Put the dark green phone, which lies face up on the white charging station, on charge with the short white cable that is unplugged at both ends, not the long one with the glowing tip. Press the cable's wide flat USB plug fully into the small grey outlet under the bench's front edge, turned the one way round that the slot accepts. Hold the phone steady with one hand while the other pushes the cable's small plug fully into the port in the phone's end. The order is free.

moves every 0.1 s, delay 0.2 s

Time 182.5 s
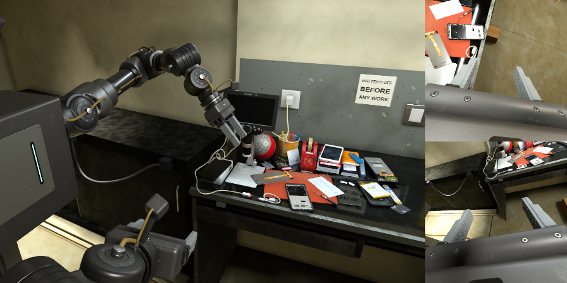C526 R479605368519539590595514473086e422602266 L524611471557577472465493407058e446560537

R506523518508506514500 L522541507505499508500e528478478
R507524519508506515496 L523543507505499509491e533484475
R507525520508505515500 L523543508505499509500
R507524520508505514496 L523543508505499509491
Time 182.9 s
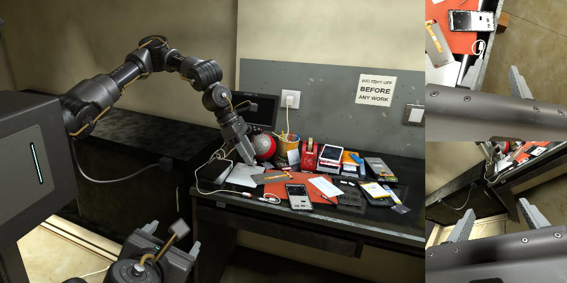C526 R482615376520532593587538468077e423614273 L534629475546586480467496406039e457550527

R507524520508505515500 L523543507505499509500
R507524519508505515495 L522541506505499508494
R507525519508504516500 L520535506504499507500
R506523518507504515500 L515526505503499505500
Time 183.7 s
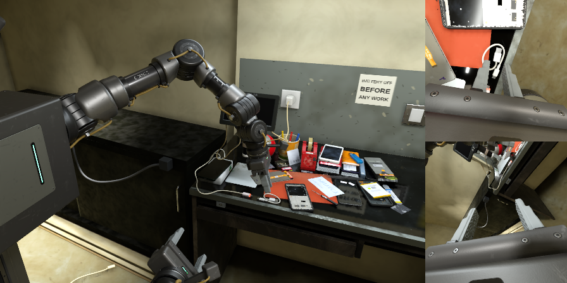C526 R487632390521521596563572471068e423631287 L548656479529595491470500405024e481552506

hold
L501502500501500504500
L501505500502500508497
L503508499504500511500
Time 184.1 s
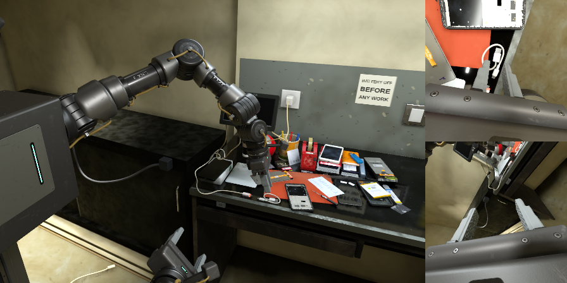C526 R487632390521521596563572470068e423631287 L548656479527596491470500405024e482552504

L503510499505500514500
L503511498504500515500
L503512498504500514500
L502511499503500508500e516509469
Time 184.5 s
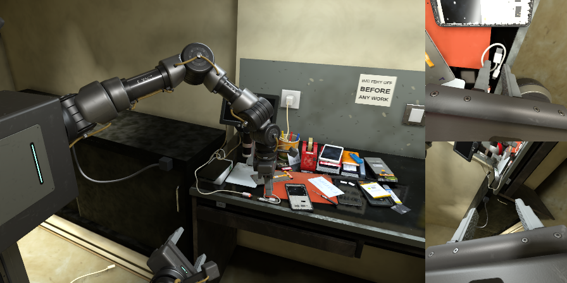C526 R487632390521521596563572470068e423631287 L550660479508600497470500405021e491555490

L501510499501500503500e508500478
L500510500e506495478
L499508501e505494478
L498504500e503496487
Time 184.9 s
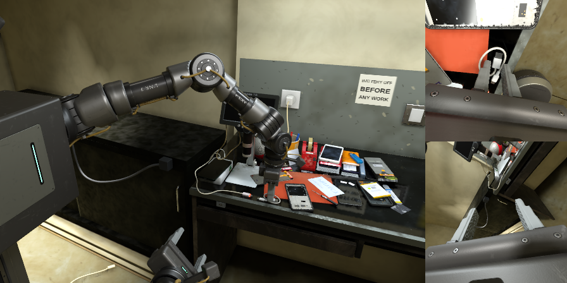C526 R487632390521521596563572470068e423631287 L550665478500600500470500405021e496557478

L498502500500500500500
hold
hold
L500502501500500500479
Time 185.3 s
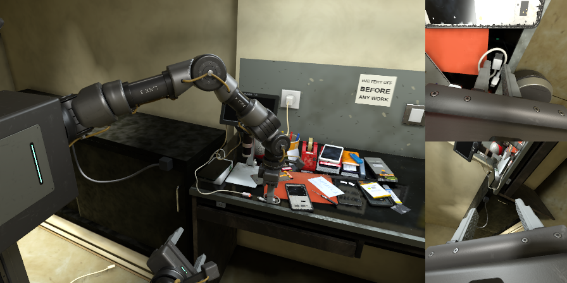C526 R487632390521521596563572470068e423631287 L550666478500600500470500405021e496555474

hold
hold
hold
hold
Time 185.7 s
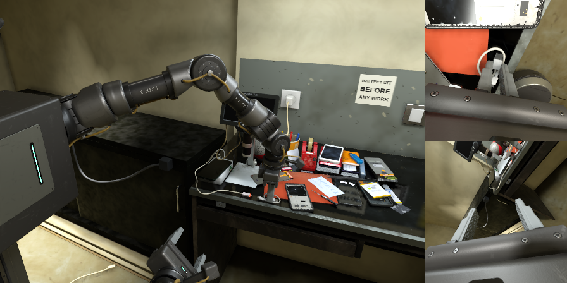C526 R487632390521521596563572471068e423631287 L550666478500600499470500405014e496555474

hold
R502506505502500504497 L499494500
R504512510504501508494 L497484500e494487508
R505517514506501511500 L494473497500498499500e489479516
R505519516507501513496 L489469496500495498500e485476520
R505522518507502514500 L485477492499491496500
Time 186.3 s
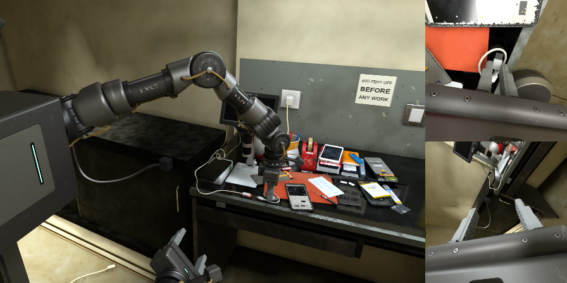C526 R489636392520518596557578473062e424634291 L549661478500600500470500405014e494550478

R506522518507502514496 L482487489498486494500
R506522518507502515500 L481493488498484493500
R506522518507502515496 L481495488498484493500
R506522517507502514500 L481495488498484493500
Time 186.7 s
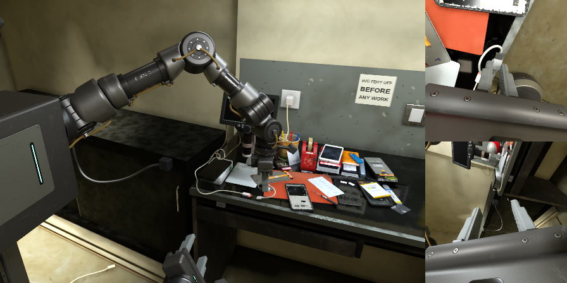C526 R491645400519511598538591482054e424640301 L543652474508600498486500401014e487541487

R506522517506502514496 L481495487498485493500
R506522518506502515500 L481495487498485493500
R506521517507502514500 L481495489498484493500
R506518514506502512500 L482496490498484493500
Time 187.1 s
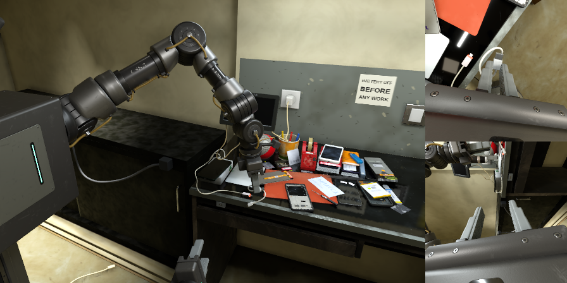C526 R494655408519505598517598492046e424644312 L534650469520598499510497401014e482537494

R505513511504502509500 L482498491498484494500
R502507506502501505500 L481502494498483497500
R500502501501500502497 L481506498497483499500
R500501499500500500497 L481511502497483501500
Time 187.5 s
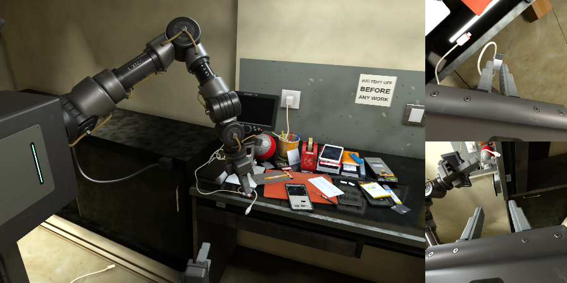C526 R496662414521500598500600500046e425645320 L526649465529596502534491406014e479536496

R500500500 L482514504497483504500
L483517507497483506500
L484518509497484506500
L485519509497484506500
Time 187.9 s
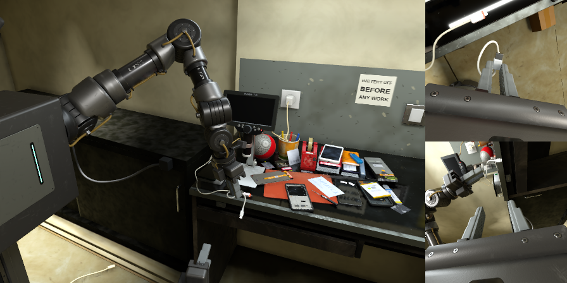C526 R496662414521500598500600500043e425645320 L518654466525597505557489419014e481539497

L485519509497484507500
L484519509497485507500
L484519509496485507500
L484519509496484507500
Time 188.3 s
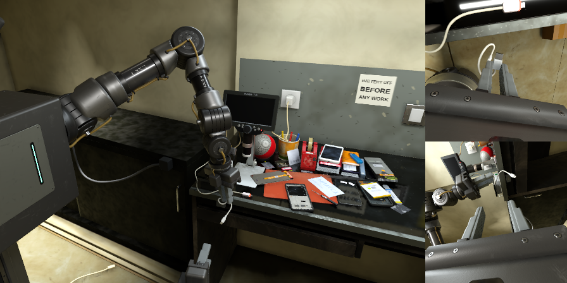C526 R496662414521500598500600500043e425645320 L511663471514599505576493436014e482545499

L485518509497484507500
L487515507497487505500
L490512505498490504500
L494507503499494502500
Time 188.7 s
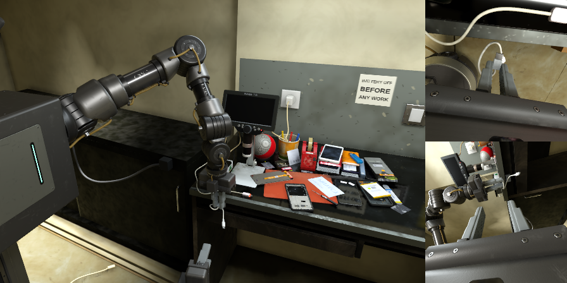C526 R496662414521500598500600500043e425645320 L505671475503600502590498455014e482551504

hold
hold
hold
hold
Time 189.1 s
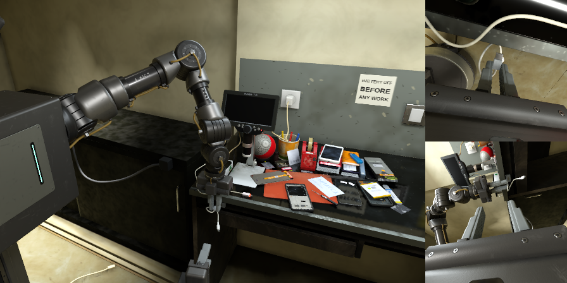C526 R496662414521500598500600500043e425645320 L503673476500600501593500462014e482553505

hold
hold
hold
hold
